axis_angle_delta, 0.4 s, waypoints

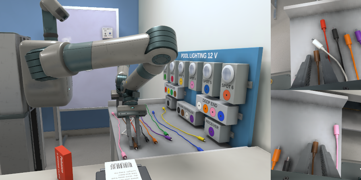R 411 -261 20, -1 -50 -86, -100 1 0, 23. L 417 268 20, 1 51 -86, 100 -2 0, 24. Base. Camera 259 -982 388, 21 96 -18, 98 -21 0

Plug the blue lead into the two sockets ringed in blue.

right position: 0.2 0.0 1.8
left position: 0.2 0.0 1.8
base: 0.0 0.0 0.0
